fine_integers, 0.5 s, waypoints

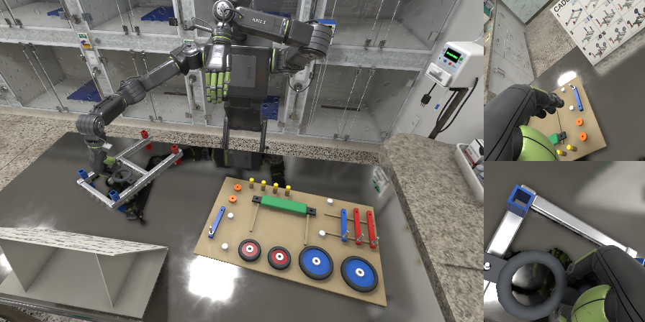R 562 -397 31, -45 27 -85, 69 -51 -52, 0, tips 15 41 122, 23 53 124, 6 51 122, -10 43 55, -22 42 51. L 426 -19 336, 0 0 -100, -100 0 0, 96, tips 15 12 123, 21 -106 124, 4 -106 125, -13 -107 122, -28 -104 102. Base. Camera 1151 177 725, -72 -10 -69, -15 99 1
56238,-39689,3144,-23599,-12054,3930,0,1542,4114,12237,2332,5307,12386,590,5067,12241,-972,4262,5496,-2199,4210,5103,42606,-1916,33640,22219,-22197,-32,9600,1509,1198,12309,2109,-10566,12423,399,-10620,12530,-1253,-10688,12155,-2813,-10439,10221,0,0,0

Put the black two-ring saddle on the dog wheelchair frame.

56262,-39648,1846,-23649,-12091,3837,0,1867,5212,11840,2133,4319,12050,539,4619,12052,-1008,4312,5553,-2164,4214,5118,42613,-1924,33636,22227,-22205,-33,9600,1510,1198,12309,2109,-10566,12423,399,-10620,12530,-1253,-10688,12155,-2813,-10439,10221,-2,-2,0
